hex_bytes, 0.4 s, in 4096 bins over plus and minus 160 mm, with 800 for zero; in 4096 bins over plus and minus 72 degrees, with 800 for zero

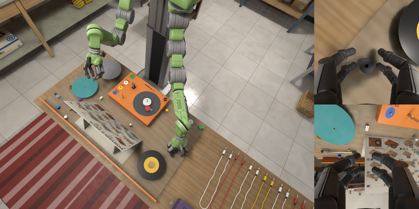R -298 878 585, -16 87 -48, 89 -9 -45, 23, tips 18 -20 147, 18 19 147, -18 19 147, -18 -19 147. L 224 1072 179, 1 90 -43, -100 0 -3, 46, tips 18 31 146, 18 -31 147, -18 -30 146, -18 31 146. Base. Camera 1114, 9 90 43, 100 -10 0

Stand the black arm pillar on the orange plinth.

800800800800800800D1A8008008008008008008008008008008008007EF7FE823800800800AF08007BF8088008457FF8008448008007BC7FF800800800
